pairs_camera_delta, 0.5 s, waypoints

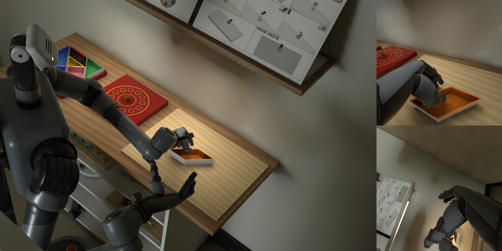R -43 127 1293, 13 -77 62, 91 35 24, 96, tips 17 -13 122, 29 106 123, 6 107 125, -18 107 121. L 6 85 1852, 45 60 66, 10 70 -71, 21, tips 17 -28 123, 25 -65 125, 6 -65 124, -13 -40 67. Base. Camera 1399, 12 -71 -69

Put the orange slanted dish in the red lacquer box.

R: position x=+1 y=+0 z=+0 | L: position x=-2 y=+13 z=+12 rotation rx=+0.2 ry=-0.8 rz=-0.2 grip=+1 thumb thumb_x=+0 thumb_y=+1 thumb_z=+0 index index_x=+0 index_y=+0 index_z=+0 middle middle_x=+0 middle_y=+1 middle_z=+0 ring ring_x=+0 ring_y=+0 ring_z=+0 | base forward=+0 left=+0 turn_left=+0.1
